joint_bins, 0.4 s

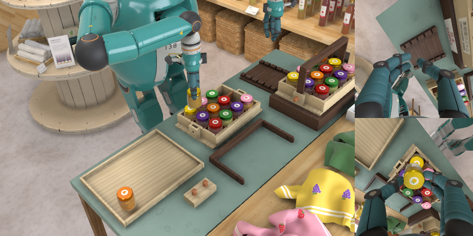R joints 93 61 -73 127 91 -88 -51, 362 -135 951, 3 -3 -100, -74 67 -5, 38, tips 0 -29 145, 12 27 147, -12 26 146. L joints 79 93 -65 132 -82 82 28, 341 296 961, -1 0 -100, 87 -50 -1, 12, tips 0 15 146, 12 -14 147, -12 -14 146. Torso joints 468. Base. Camera 1131 -807 1711, -60 46 -65, 66 74 -8

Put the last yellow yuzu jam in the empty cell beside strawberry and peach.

150 62 120 86 121 118 155 46 128 128 128 128 128 128 128 128 128 129 129 129 129 129 128 128 24 128 128 128 128 128 128 128 128 128 127 128 128 128
